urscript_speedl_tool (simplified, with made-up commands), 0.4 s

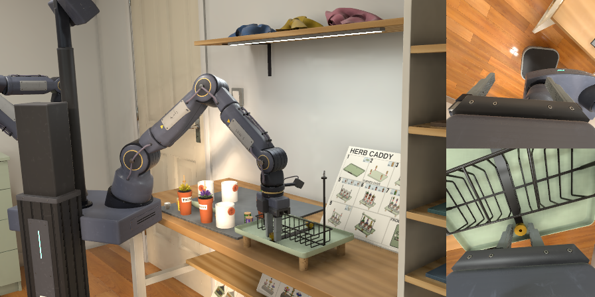R 129 495 1366, 0 100 0, 45 0 -89, 33. L -658 276 1953, 0 100 0, 92 0 -40, 110. Base. Camera 564, -1 17 99, 100 4 0

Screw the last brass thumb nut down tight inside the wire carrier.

right: speedl(in_tool([0.000, 0.000, -0.001, 0.01, -0.01, -2.01]), a=5)
right: rq_move(179)
left: speedl(in_tool([0.000, 0.000, 0.000, 0.00, 0.00, 0.00]), a=5)
left: rq_move(0)
set_base([0.000, 0.000, 0.000])
